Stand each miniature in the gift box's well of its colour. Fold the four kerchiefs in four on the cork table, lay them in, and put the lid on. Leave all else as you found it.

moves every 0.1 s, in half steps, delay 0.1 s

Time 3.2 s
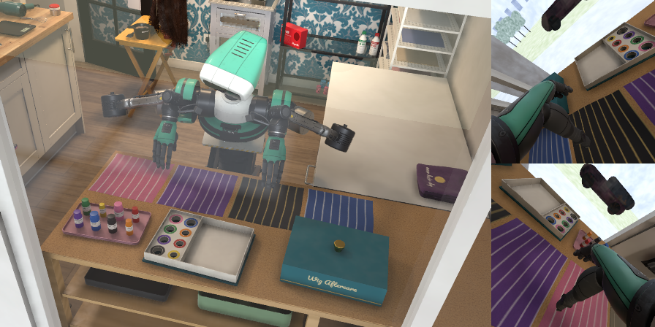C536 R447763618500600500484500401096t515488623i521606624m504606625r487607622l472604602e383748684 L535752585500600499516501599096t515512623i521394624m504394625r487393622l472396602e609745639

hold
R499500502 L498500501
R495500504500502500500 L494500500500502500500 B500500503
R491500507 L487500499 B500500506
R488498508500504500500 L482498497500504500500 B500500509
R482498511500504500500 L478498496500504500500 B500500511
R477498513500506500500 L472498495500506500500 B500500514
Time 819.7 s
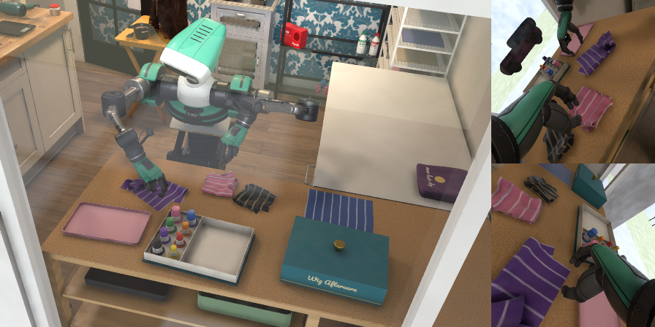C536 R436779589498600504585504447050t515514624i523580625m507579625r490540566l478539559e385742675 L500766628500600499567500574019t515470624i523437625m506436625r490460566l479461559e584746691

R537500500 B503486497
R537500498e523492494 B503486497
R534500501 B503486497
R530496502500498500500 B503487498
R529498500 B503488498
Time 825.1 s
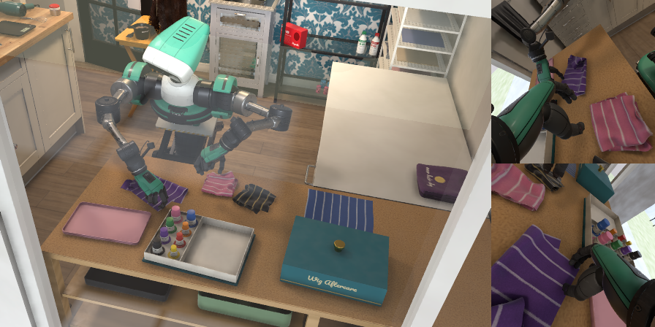C536 R436792589497600504585504447036t515522624i523572625m507573625r490540566l478539559e379748672 L485768606503600500600497502050t515486624i523421625m506421625r490460566l479461559e552745670

R493500504t500504499i500499499m500498499
R493500504t499500500i500498500m500498500
R493500506t500503500i500496500m500496500
R495498505m500496501
R495500504t500501500i501500500m500499500
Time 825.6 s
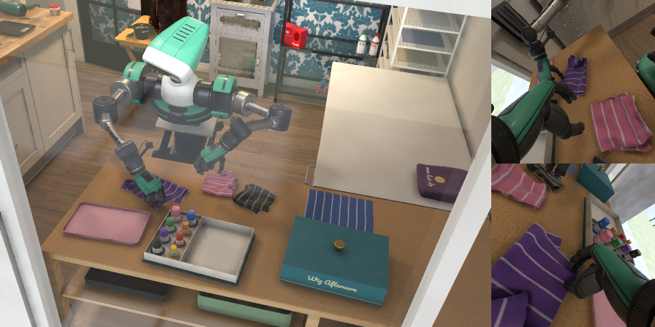C536 R435793590497600504585504447025t515527624i523567625m507567625r490540566l478539559e377748673 L485768606503600500600497502050t515486624i523421625m506421625r490460566l479461559e552745670

R495500504t500506499i500498500m500497499r500500499l501500499
R495500504t499500500i500501500m500499500r500500501l501500500
Rt500504499i499498499m500497499r500500499
Rt501508498i499495499m499495499r500500497l500500498
Rt501510497i499494499m499494498
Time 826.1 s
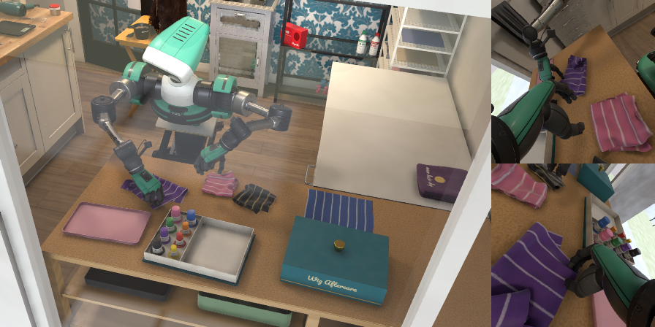C536 R433793590497600504585504447019t515531623i523565625m507564625r490540565l479539559e375748673 L485768606503600500600497502050t515486624i523421625m506421625r490460566l479461559e552745670

Rt500496501i501502501m500502501r500500502l500500501
Rt499495502i501503501m500502501r500500503
Rt500500501i500501500m500499500r500501500l500501500
Rt500497501i500501500m500502500r500500501l500500501
Rt500500501i500499501m500499501
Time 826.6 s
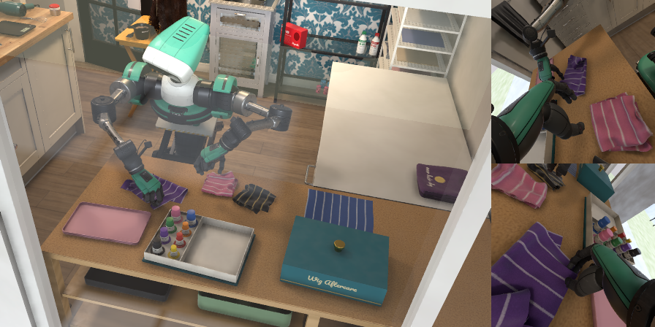C536 R433793590497600504585504447014t515534624i523564625m506561624r490540565l479539559e375748673 L485768606503600500600497502050t515486624i523421625m506421625r490460566l479461559e552745670

R499500502t500502501i501497501m500497501
R497500503i500496500
R495500504t500505500i500494500m500495500
R495502504t500505500i500494500m500495500
R495502504t500505500i500494500m500495500
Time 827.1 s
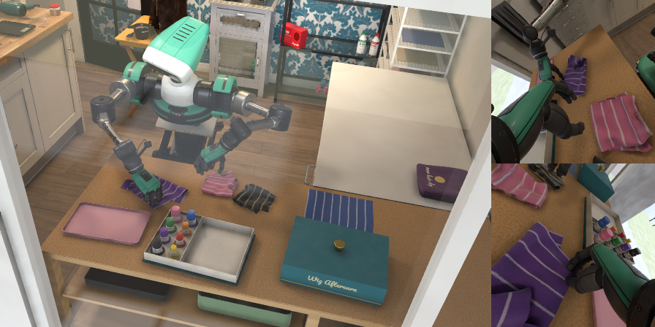C536 R433793590497600504585504447008t515536625i524560626m506558626r490540566l479539560e374748673 L485768606503600500600497502050t515486624i523421625m506421625r490460566l479461559e552745670

R493502504t500505500i500492499m500495500
Rt499505500i500492499m500494500
Rt499506500i499492499m500494500
Rt500507499i499493499m500498499
Rt500506498i499496499m500496498
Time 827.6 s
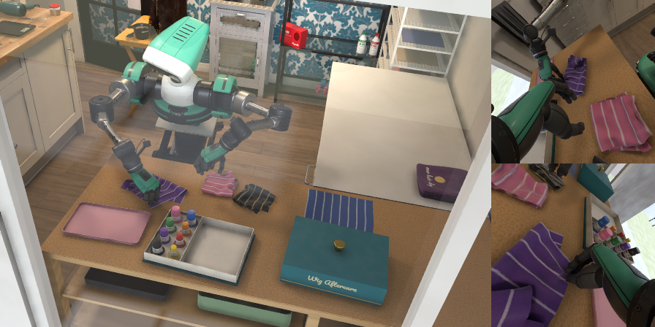C536 R432792591497600504585504447000t515539626i525553626m506553627r490540566l479539560e373748674 L485768607503600500600497502050t515486624i523421625m506421625r490460566l479461559e552745670

Rt500512496i498494498m500493497r500500498l500500499
Rt501516494i498493497m499490496r500500497l501500497
Rt501519494i498492497m499490496r500500497
Rm499490495r500500497l501501497
Rr500500497l501500497
